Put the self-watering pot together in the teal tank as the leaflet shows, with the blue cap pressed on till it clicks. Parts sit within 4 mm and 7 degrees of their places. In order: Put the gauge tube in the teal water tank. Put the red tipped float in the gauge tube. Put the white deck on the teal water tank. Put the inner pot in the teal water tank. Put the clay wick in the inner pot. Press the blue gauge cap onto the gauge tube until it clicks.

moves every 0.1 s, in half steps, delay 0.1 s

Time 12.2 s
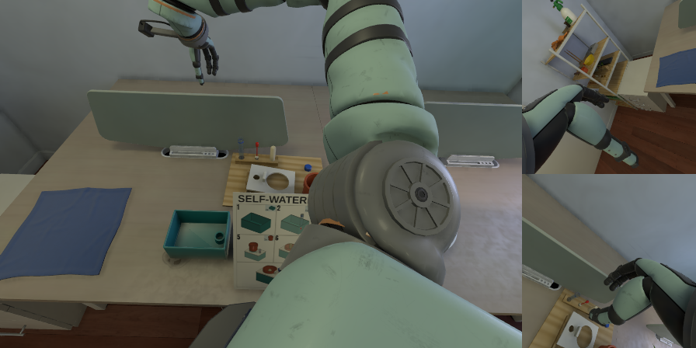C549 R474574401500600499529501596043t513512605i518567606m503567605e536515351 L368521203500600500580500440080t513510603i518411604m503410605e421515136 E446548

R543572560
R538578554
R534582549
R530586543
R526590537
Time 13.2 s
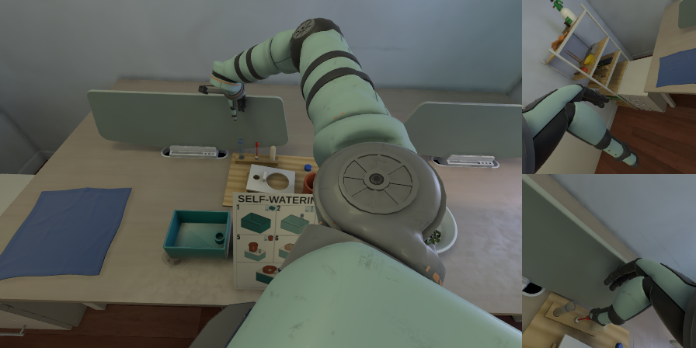C549 R489623425500600499529501596043t513512605i518567606m503567605e528545357 L368521203500600500580500440080t513510603i518411604m503410605e421515135 E446548

R504590506
R502574504m500503500
R502554504m500504500
R500530504m501505500
hold
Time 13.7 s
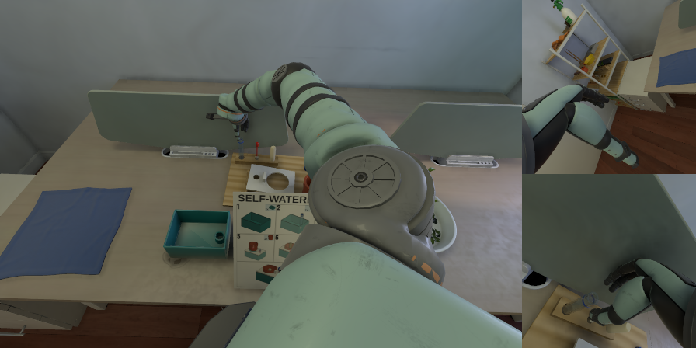C549 R489643427500600500529500596041t513511605i518567606m503564605e522558357 L368521203500600500580500441080t513510603i518411604m503410605e421515136 E446548

R502502502m501506500
Rm501507500
R500502504t500503500i500497500m501499500
R498516506t500509500i500491500m500491500
R496532508t500512500i500488500m500488500
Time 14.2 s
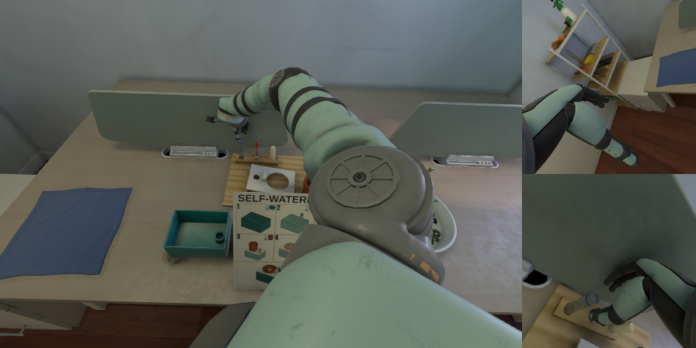C549 R489644427500600501529499596039t513513605i518565606m503563605e521560357 L368521204500600500580500441080t513510603i518411604m503410605e421515137 E446548

R496536506t500512500i500487500m500488500
R498528500t500511500i500494500m500495500
R502512496t500504500i500494500m500496500
Rt500503499i500496499m500498499
R502498496t501509496i499491497m500496498
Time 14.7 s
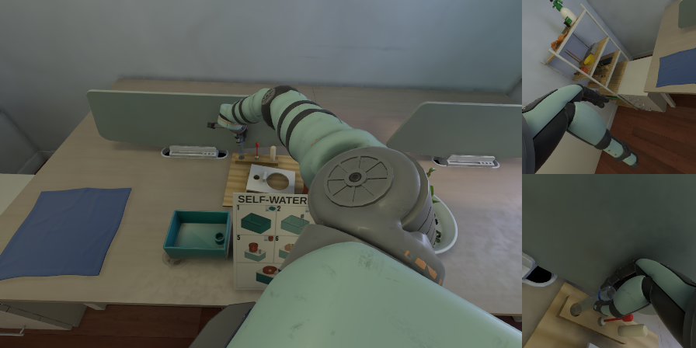C549 R489651427500600500529500596016t513524605i518553606m503552606e519567354 L368521203500600500580500440080t513510603i518411604m503410605e421515135 E446548

Rt502518493i499488495m501494497
Rt502519493
Rt502519494i500488496m500493498
hold
hold
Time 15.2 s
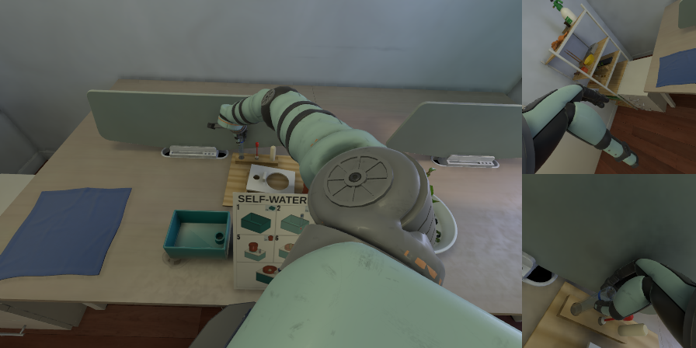C549 R489651427500600500529500596014t513525604i518552605m503551605e519567354 L368521203500600500580500440080t513510603i518411604m503410605e421515135 E446548

hold
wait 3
R500496498
hold
hold
R502474498
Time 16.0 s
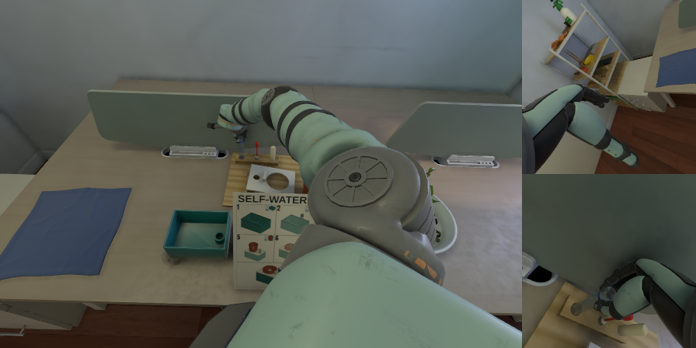C549 R488651427500600500529500596013t513525604i519551605m503550605e518567354 L368521203500600500580500440080t513510603i518411604m503410605e421515136 E446548

R502448496
R502426496
R500414490
R494424460
R489442428500504500500
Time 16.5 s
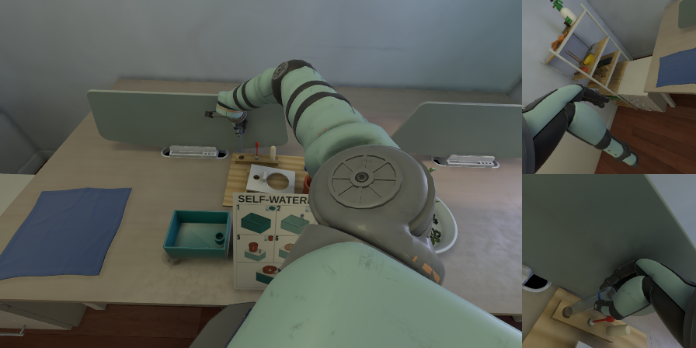C549 R488635425500600500529500596013t513525604i519551605m503550606e527548357 L368521203500600500580500440080t513510603i518411604m503410605e421515135 E446548

R486462411498514500500
R484478401498522500500e500454498
R482488399498522498500
R481494397498520498500
R483498397498520498500i498487495m501493496
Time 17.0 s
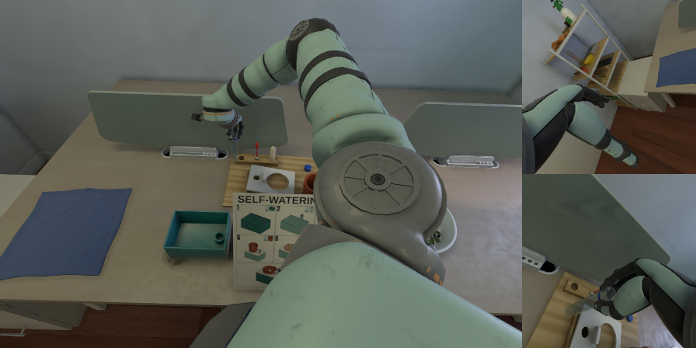C549 R485629400500600501542499591013t513525604i519551605m503550606e528537357 L368522203500600500580500440080t513510603i518411604m503410605e421515136 E446548

R483496397498518500500
R484498399498518500500
R484500399498520498500
R481498397498522498500
R483498397498524498500
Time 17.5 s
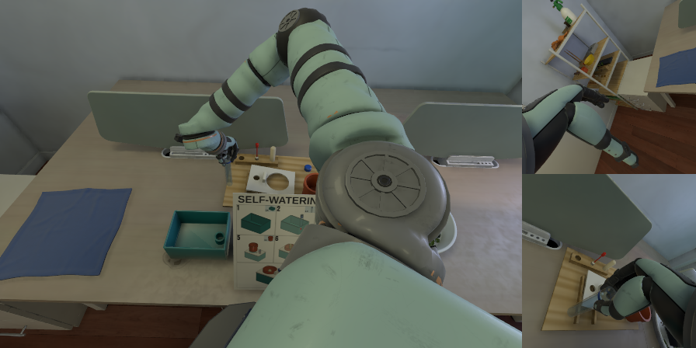C549 R481629372500600501558500582013t513525604i518551605m503550605e521535356 L368522203500600500580500440080t513510603i518411604m503410605e421515136 E446548

R484502399498526500500
R484502401498526500500
R484504405498516498500
R486506413
R489508430
